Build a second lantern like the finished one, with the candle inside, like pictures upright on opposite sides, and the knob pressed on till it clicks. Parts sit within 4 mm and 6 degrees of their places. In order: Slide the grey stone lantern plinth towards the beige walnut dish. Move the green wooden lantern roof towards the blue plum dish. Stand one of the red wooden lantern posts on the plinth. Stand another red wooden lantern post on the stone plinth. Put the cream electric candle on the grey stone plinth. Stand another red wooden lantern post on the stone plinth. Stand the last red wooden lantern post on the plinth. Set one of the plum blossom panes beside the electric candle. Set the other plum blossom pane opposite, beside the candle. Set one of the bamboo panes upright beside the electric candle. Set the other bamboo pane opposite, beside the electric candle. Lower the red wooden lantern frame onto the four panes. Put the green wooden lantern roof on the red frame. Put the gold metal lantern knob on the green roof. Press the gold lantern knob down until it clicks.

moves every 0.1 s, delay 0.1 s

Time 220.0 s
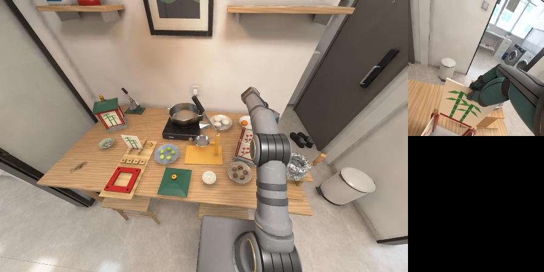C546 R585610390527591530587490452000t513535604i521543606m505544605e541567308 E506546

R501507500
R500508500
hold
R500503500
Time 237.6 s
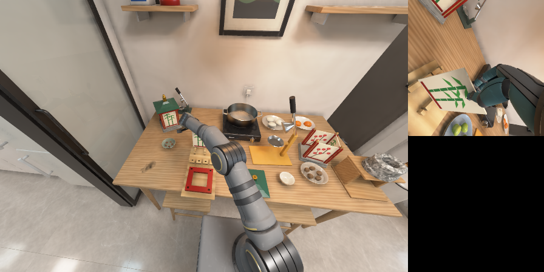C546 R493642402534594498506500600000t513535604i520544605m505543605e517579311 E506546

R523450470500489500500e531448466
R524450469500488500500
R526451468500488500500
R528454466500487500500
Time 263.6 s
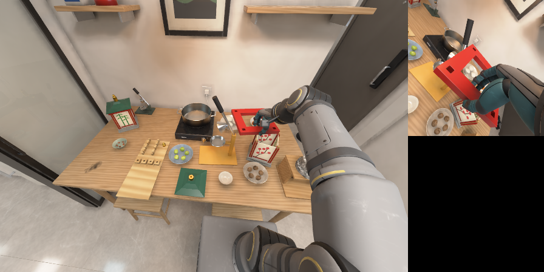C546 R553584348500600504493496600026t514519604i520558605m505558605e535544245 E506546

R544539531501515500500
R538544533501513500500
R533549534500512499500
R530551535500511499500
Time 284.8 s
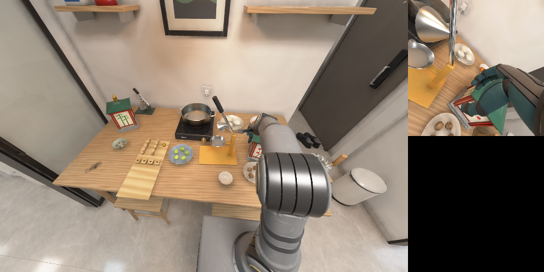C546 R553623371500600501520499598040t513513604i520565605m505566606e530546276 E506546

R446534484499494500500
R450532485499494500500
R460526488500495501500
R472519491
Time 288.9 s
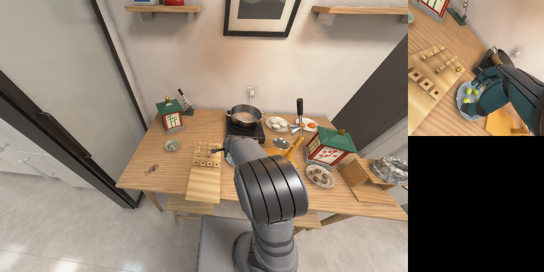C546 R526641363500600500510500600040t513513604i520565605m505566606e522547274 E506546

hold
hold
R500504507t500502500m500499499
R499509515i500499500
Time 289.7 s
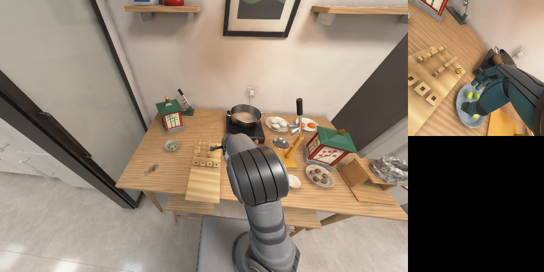C546 R525646371501600500510500600037t513515604i520564605m505565605e520551284 E506546

R494537553
R495537553
R494537553
R495536553
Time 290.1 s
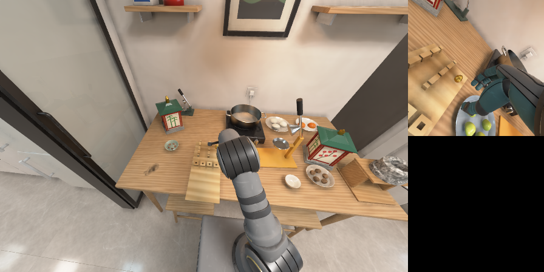C546 R523659390501600499510501600037t513515604i520564605m505565605e518565301 E506546

R495533548
R496530541
R497524527
R498519514
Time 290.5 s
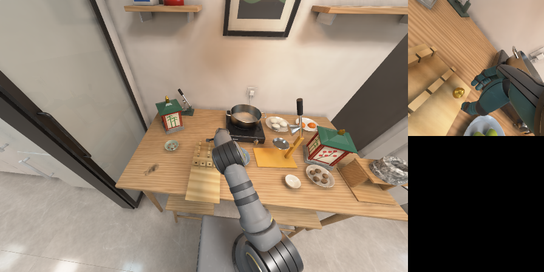C546 R521671406500600499510501600037t513515604i520564605m505565605e517584313 E506546

R500510505
R501504501501500501500
hold
hold
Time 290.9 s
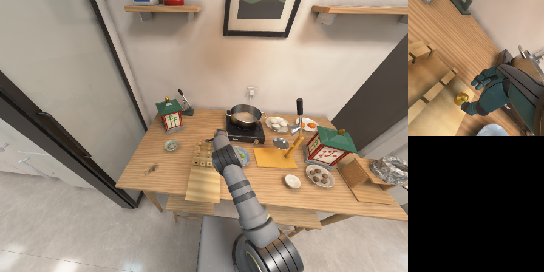C546 R520677410500600500510500600037t513515604i520564605m505565605e517590316 E506546

hold
R500504500
R500510500
R501519500
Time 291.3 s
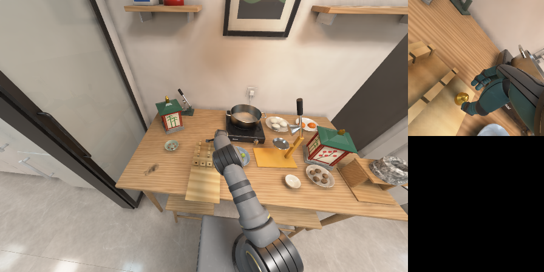C546 R520677410500600500510500600037t513515604i520564605m505565605e518590316 E506546

R501523500
R501522500
R501515500
R501508500
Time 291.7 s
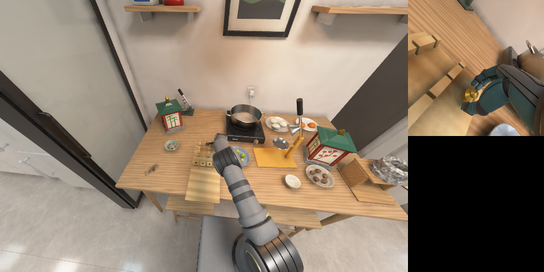C546 R520685410500600500510500600037t513515604i520564605m505565605e518595318 E506546

hold
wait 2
Rt500502500i500497500m500497500
Rt500505500i500495500m500495500
Rm500495500
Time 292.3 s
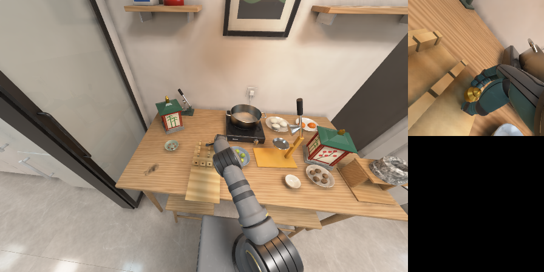C546 R521686410500600500510500600036t513515604i520564605m505564605e518597318 E506546

Rt500504500i500495500m500495500
Rt500504500i500495500m500495500
Rt499504500i500495500m500495500
Rt499504500i500495500m500495500
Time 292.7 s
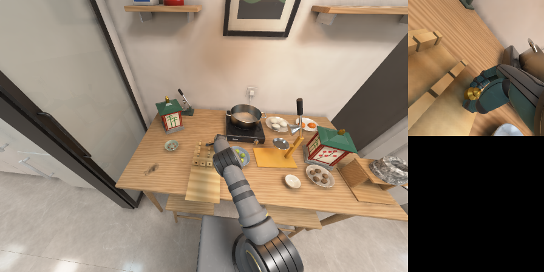C546 R521686410500600500510500600025t513520605i520557605m505558605e518597318 E506546

Rt499500500i500495500
Rt501506498i500498499m500497498
Rt502513496i500496498m500495497
R500499500t502516495i499496498m500495497
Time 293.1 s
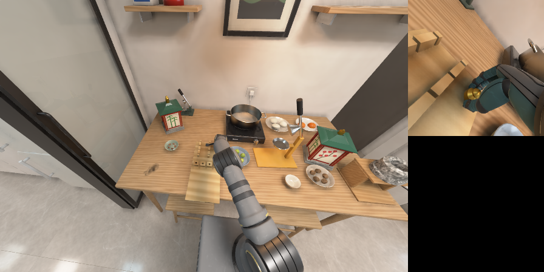C546 R521686410500600500510500600021t512520605i520554606m505554606e518597318 E506546

R500494500t501511497i499496499m500495498
R500489500i499495499
R501482499m500494498
R501479499
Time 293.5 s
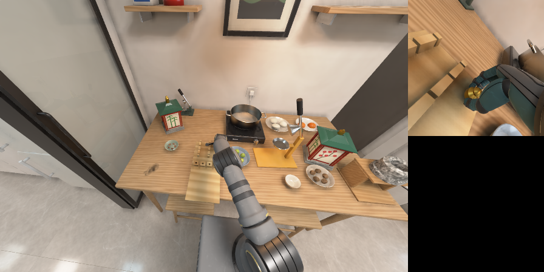C546 R520685410500600500510500600019t513523604i520555605m505555605e518596318 E506546

R501480500
R501485500
R501492500
hold
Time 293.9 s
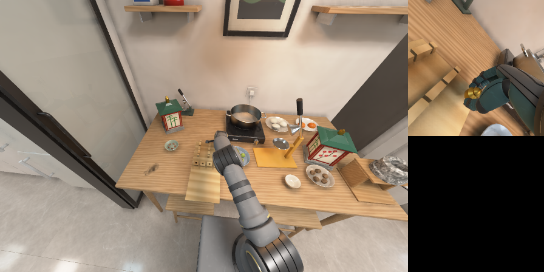C546 R520679410500600500510500600019t513523604i520554605m506555605e518591317 E506546

hold
hold
R502495495
R502488489
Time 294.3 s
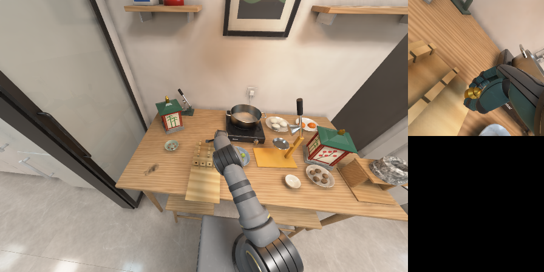C546 R520678410500600500510500600019t513523604i520554605m506555605e518591316 E506546

R503476478
R504467468
R505460460t501511498
R507457457t501512497i499494498m499493498
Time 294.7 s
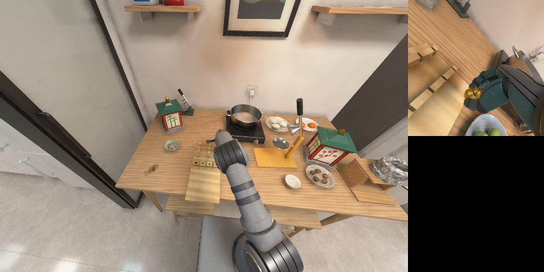C546 R521669402500600501510499600019t513523604i520554605m506555605e518580312 E506546

R506456456t501514496i499493498m499492497
R507455456t501515496
R506455456i499493498
R507455456499500499500
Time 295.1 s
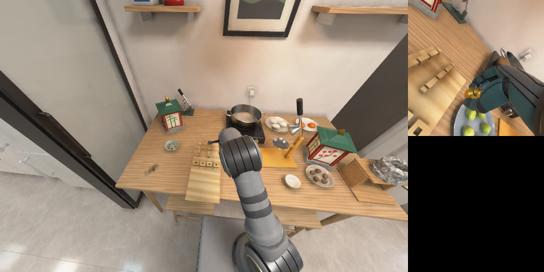C546 R523654387500600501510499600018t513523604i520554605m505555605e519562300 E506546

R507456456
R506456457e503473447
R506460461
R505466467
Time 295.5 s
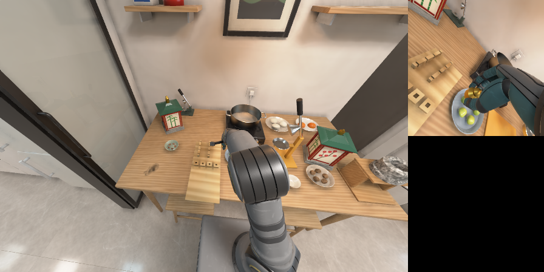C546 R525639372500600501509499600018t513523604i520554605m505555605e521550282 E506546

R504476476
R503484485
R502491492
hold
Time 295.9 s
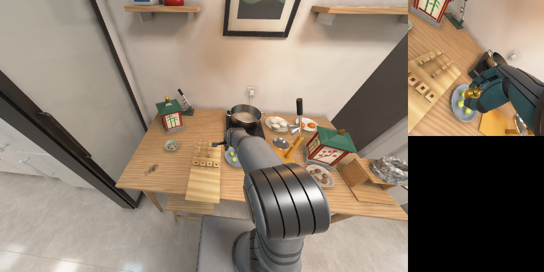C546 R526631364500600500509500600018t513523604i520554605m505555605e525545270 E506546

hold
Rt501512496i499494498m500494497
Rt501510497i499495498m500495498
hold
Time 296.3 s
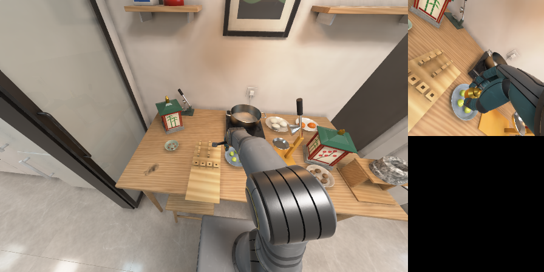C546 R526630363500600500510500600018t513523604i520554605m505555605e526545268 E506546

Ri500495499 B500495500
B501487500
B501476500
B502466500
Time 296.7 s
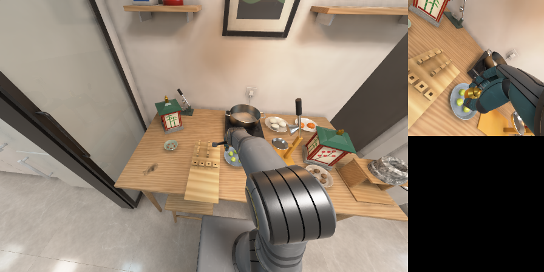C546 R527630363501600500510500600019t513523604i520554605m505555605e525545268 E506546

B502457500
B503449500
B503442500
B503435500
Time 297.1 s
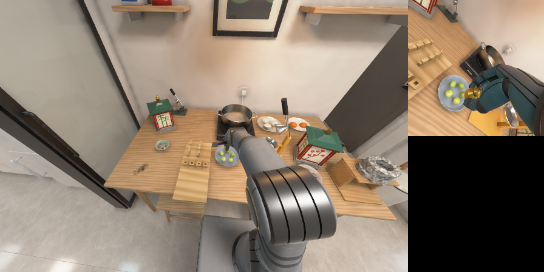C546 R527630363501600500510500600019t513523604i520554605m505555605e523545268 E506546

B503430499
B504427499
B504425500
B504424500
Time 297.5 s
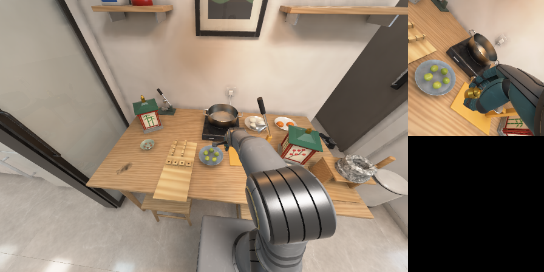C546 R526630363501600500510500600019t513523604i520554605m505555605e522545269 E506546

B504424500
B504427500
B504430500
B503435500
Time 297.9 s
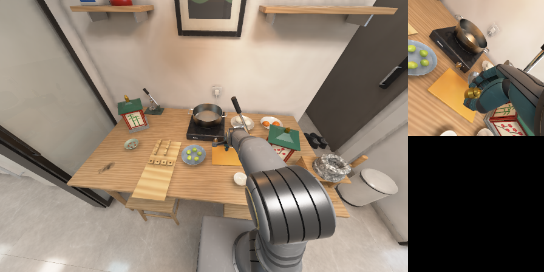C546 R526630363500600500510500600019t513523604i520554605m505555605e522545268 E506546

B503441500
B503449500
B503458499
B502467500
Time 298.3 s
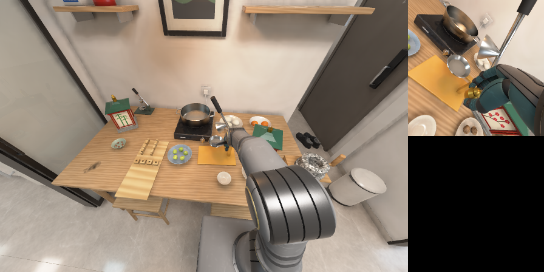C546 R526630363500600500510500600019t513523604i520554605m505555605e523545269 E506546

B501476500
R499500500 B500486500
hold
hold
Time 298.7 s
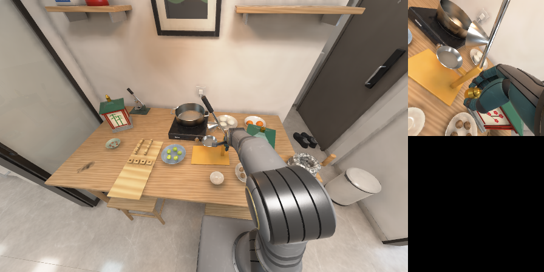C546 R526630363500600500510500600019t513523604i520554605m505555605e524545268 E506546

hold
hold
hold
R506498506500501500500
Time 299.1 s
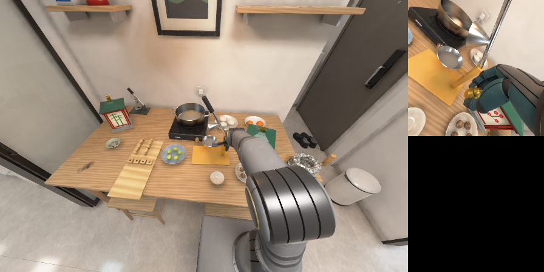C546 R526630363501600500510500600019t513523604i520554605m505555605e525545268 E506546

R513496513500502500500
R526493525500504501500
R536489535500506501500
R545487542501508502500
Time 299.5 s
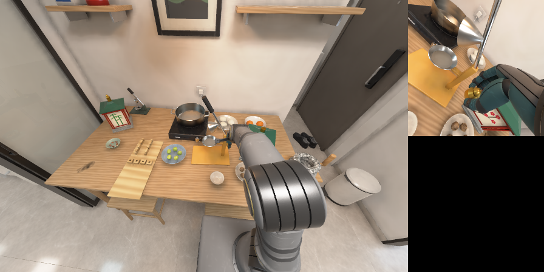C546 R532629368500600500513500599019t513523604i520554605m505555605e525545271 E506546

R549486544501508501500
R553487541501509501500
R555486537501508501500t500512497i498493498m501494498
R558486531501509502500t500514496
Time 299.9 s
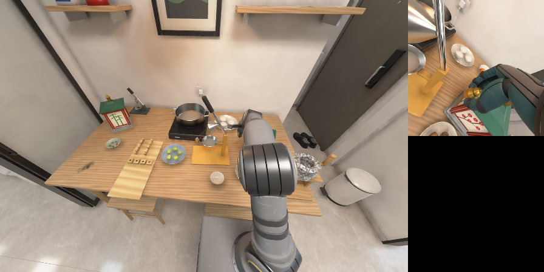C546 R548624383499600500522500597019t513523604i520554605m505555605e526550284 E506546

R560486526501508502500t501515496i498492497m500493498
R562486521501508501500
R561487518501508501500e519517527
R553491514501507501500
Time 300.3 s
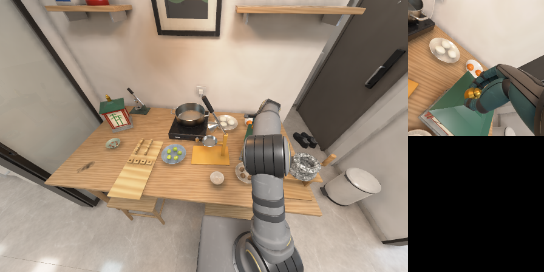C546 R569619392497600501532500595018t513523604i519553605m505555605e531555296 E506546

R541496511501506501500
R525504506
R513509503
hold
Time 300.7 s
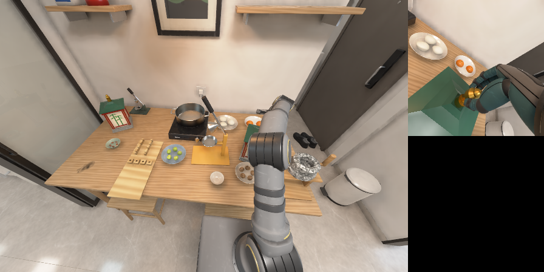C546 R582619396496600502538500593018t513523604i519553605m505555605e537561303 E506546

R502504500t501513497i500494499m500494498
Rt501510498i500495499m500495499
Rm500495498
hold
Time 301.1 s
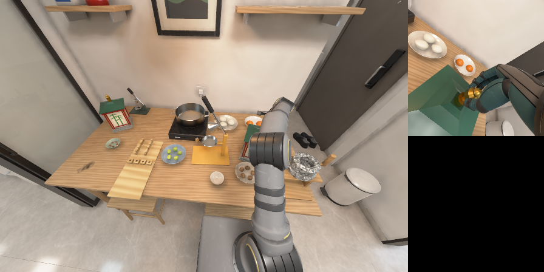C546 R583620396496600502538500593019t512523604i520554605m505555606e538561304 E506546

hold
hold
R500500500
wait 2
R499500499499500499500
R498501499498500497500
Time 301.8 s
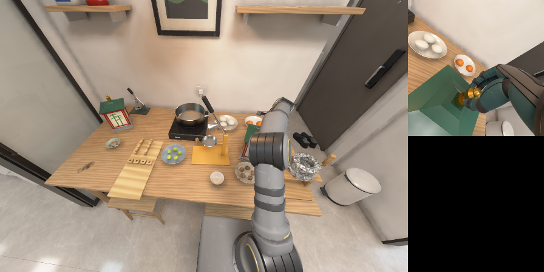C546 R583620396496600502538500593019t512522604i520554605m505555605e538561303 E506546

R498503499t502511497
R499506500498500498500
R500508500
R500508500
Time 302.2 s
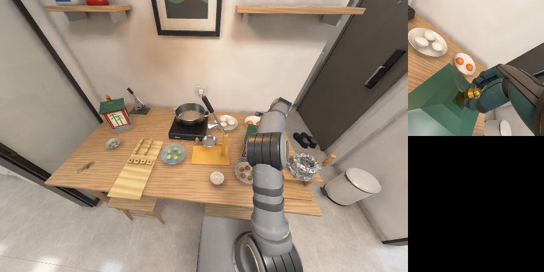C546 R582621396499600500538500593019t513523604i520554605m505555605e537562304 E506546

hold
R501503499
hold
hold
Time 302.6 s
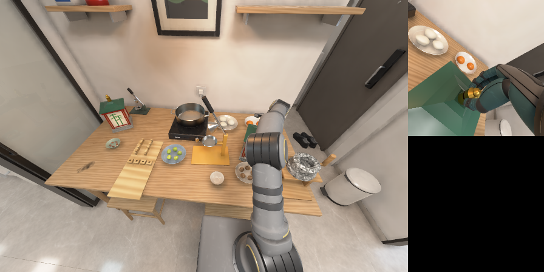C546 R582624396499600499538501593019t513523604i520554605m505555605e536562304 E506546

R500499500
Rt501508498i499496499m500496499
Rt500503500i500499500m500499500
Rt500499500i500501500m500501500
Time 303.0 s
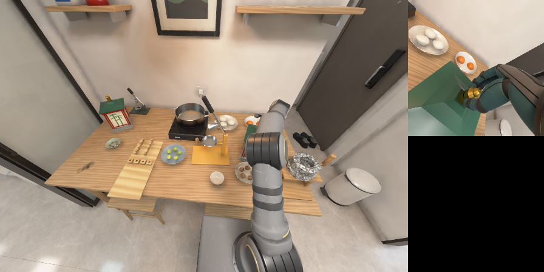C546 R582624396499600499538501593019t513522604i520554605m505555605e536562304 E506546

Rt500499500i500501500m500501500
Rt500498500i500502500m500502500
Rt500498500i500502500m500502500
Rt500495500i500506500m500506500
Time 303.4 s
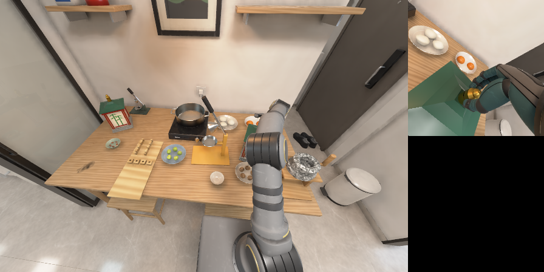C546 R582624396499600499538501593023t513521605i520556605m506557606e536562304 E506546

Rt500495500i500507500m500506500
hold
hold
hold
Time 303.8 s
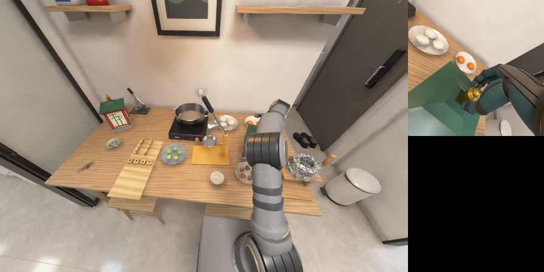C546 R582624396499600499538501593035t513516605i520563605m506563606e536562304 E506546

Rm500500499
hold
R501499500
R501498500
R501497500
R500495500
R500488500
R500481500
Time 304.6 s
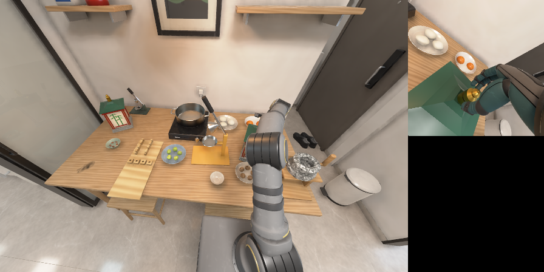C546 R582623396499600499538501593035t513515605i520563605m506563605e536562304 E506546

R501479499500500499500
R501483498
R500489498
R501495499
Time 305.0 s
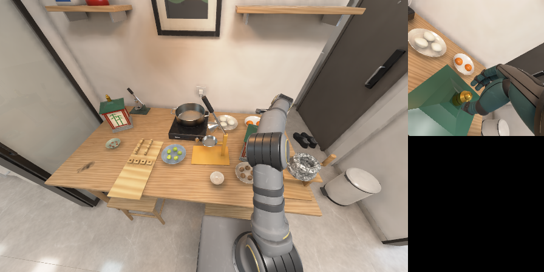C546 R582617395500600499538501593035t513515605i520563605m506563605e536561303 E506546

hold
hold
hold
R500500500t500503500i500497500m500498500
Rt500506500i500495500m500496500
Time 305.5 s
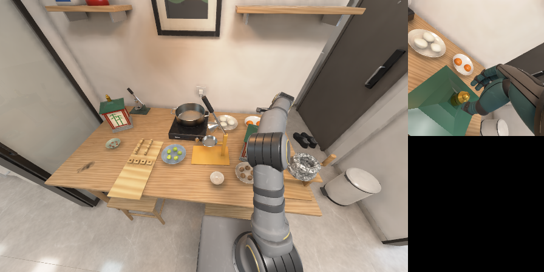C546 R582615395500600499538501593035t513515605i520563605m506563605e536561303 E506546

Ri500495500m500496500
Rt500505500i500495500m500496500
Rt500505500i500495500m500496500
Rt500504500i500494500m500496500
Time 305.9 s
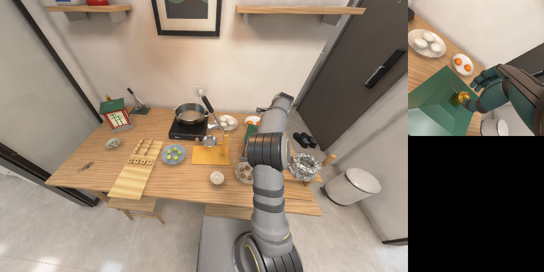C546 R582615395500600499538501593025t513521605i520558605m506559605e536561303 E506546

Rt500504500i500494500m500496500
Rt500505500i500494500m500496500
Rt500505500i500494500m500496500
Rt500505500i500494500m500496500
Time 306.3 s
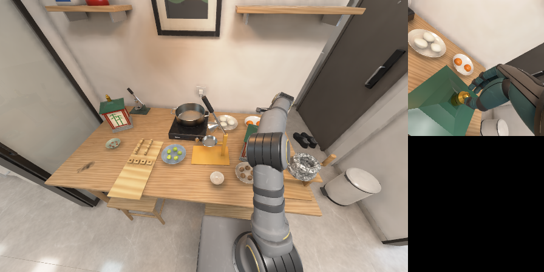C546 R582615395500600499538501593014t513526605i520551606m505554605e536561303 E506546

Rt500505500i500494500m500496501
Rt500505500i500494500m500495501
Rt499505500m500495500
Rt499505499m500494499
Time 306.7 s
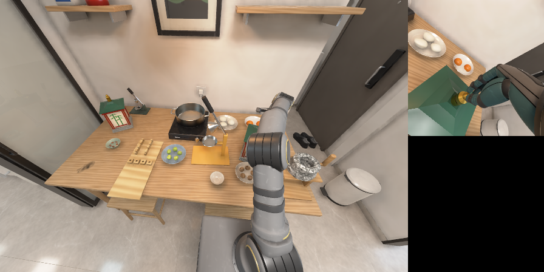C546 R582615395500600499538501593002t513532605i520544606m506549606e536561303 E506546

Rt500502499i499498499m500498499
R501503500501500500500t501507497i499497498m500496498
R501507500t501507498
R501510500t501505499i500499500m500499500
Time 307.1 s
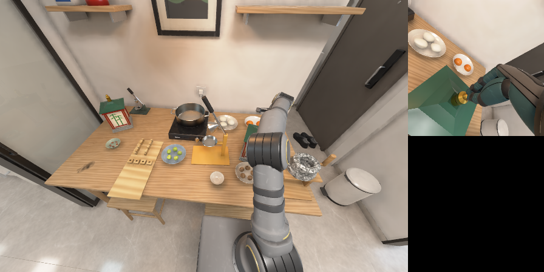C546 R582616395500600499538501593000t512534604i519540605m506544605e536560303 E506546

R500510500
R500511500t502507498i499497499m500499500
R500514500
R500516501
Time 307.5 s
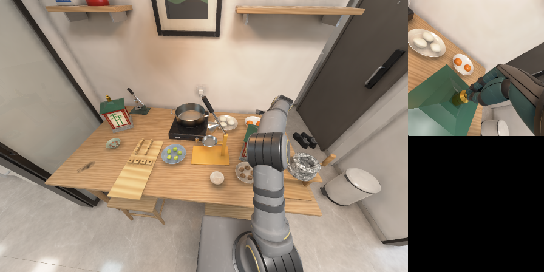C546 R583618396500600501538499593000t512535604i520541605m505542604e537560303 E506546

R500518500
hold
hold
hold
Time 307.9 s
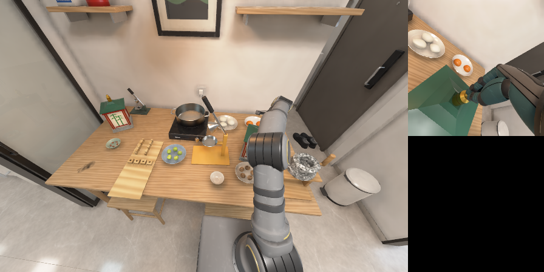C546 R583618396500600502538498592000t512535605i520540605m505542603e537560304 E506546

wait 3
R500510500
R500504500
R500498501
R500493500
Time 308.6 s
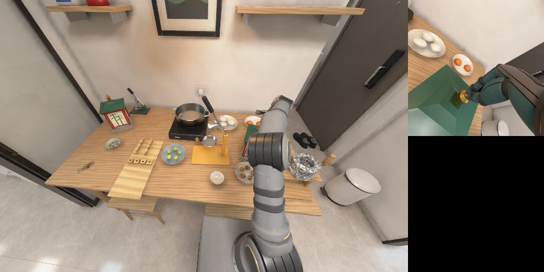C546 R583618395500600501538499593000t512535604i520540605m505542603e537560303 E506546

R500492501
R500494500i499498499
Rt502508497m499498499
Rt502509497m499497499
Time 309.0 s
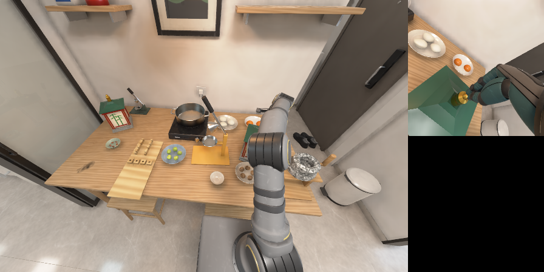C546 R583616395500600500538500593000t512536604i519539605m506543605e537560302 E506546

Rt502510496i499497499m499497498
R500500500
Rt502502499i501504501m500503500
Rt502488501i503515502m501513501
Rt502478501i502524502m501519501
Rt501479501i501520500m501517501
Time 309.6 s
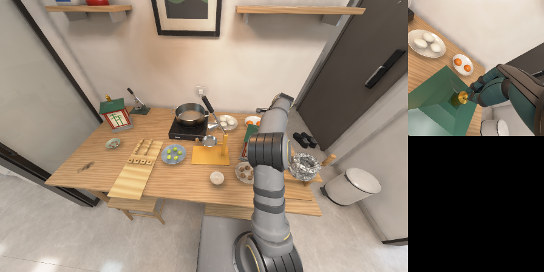C546 R582616395500600500538500593004t512532604i521547607m505551605e537560302 E506546

Rt500486500i499513498
hold
hold
hold
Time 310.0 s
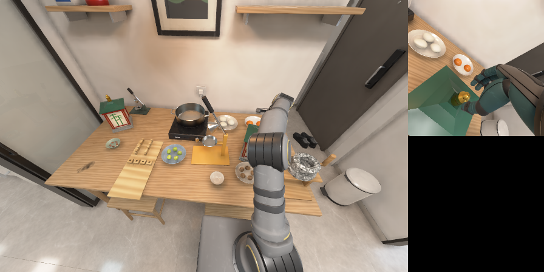C546 R582616395500600500538500593036t513515605i520564605m506564606e537560302 E506546

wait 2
R501503500
R501506500
R501509500
R500510500
